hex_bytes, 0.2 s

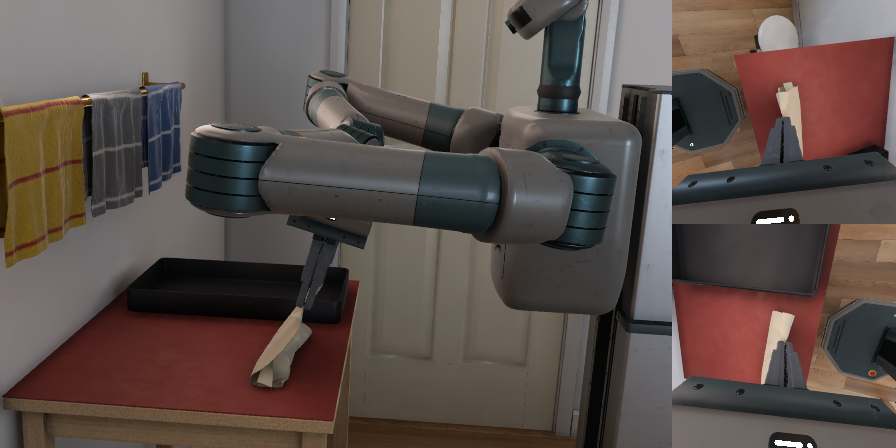R -19 407 1317, -25 97 3, 96 25 -10, 2. L -36 407 1180, -26 97 3, -96 -26 10, 2. Base. Camera 539, 1 23 97, 100 -3 0

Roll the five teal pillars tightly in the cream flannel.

7FD800805800800800F5E7FC7FA7FF800800800FFF800800800
